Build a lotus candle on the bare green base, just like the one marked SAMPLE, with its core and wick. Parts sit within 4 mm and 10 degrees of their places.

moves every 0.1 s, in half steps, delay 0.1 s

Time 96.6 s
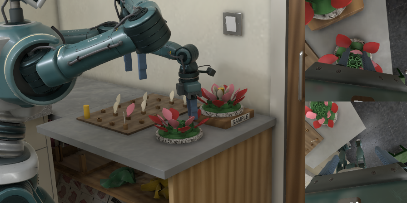C516 R484582605500600500536499407110e495540532 L527635663506600501520500402036e458567696

hold
L500502500500500500510
L500502500500500500507
hold
hold
L500496500
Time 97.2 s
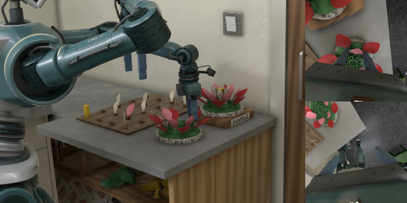C516 R484582605500600500536499407110e495540532 L527635663506600501520500402043e458567696

L500486500
L497474503
L482462514500496500500
L461458531500490500500e474462553
L437464555499482503500e455462580
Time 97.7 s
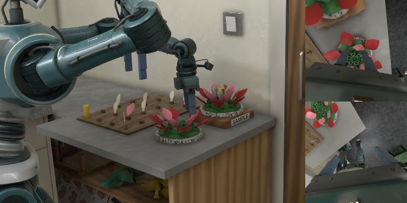C516 R484582605500600500536500407110e495540532 L525629665506600502522500403043e457564698

L416474571499474503500e441468592
L406484579499470503500
L403494581498470505508
L401500582498470505500
L400502580498470505500
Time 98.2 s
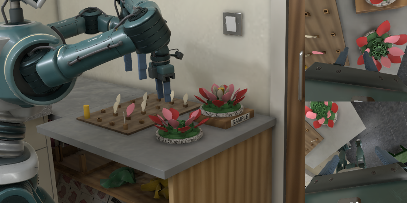C516 R484582605500600500536500407110e495540532 L498624687504600502548500412051e435556727

L400506580498468505500
L404512578497470503500e398502557
L414520572497474503500
L428526559499478503500
L454530538499486503500
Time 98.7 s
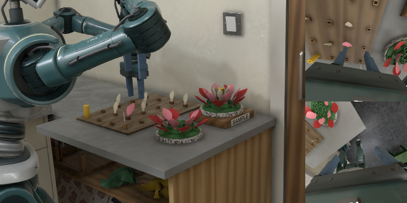C516 R484582605500600500536500407110e495540532 L474628706502600500569499427051e409558741

L478526519
L492516506
hold
hold
hold
L501514502501498502500
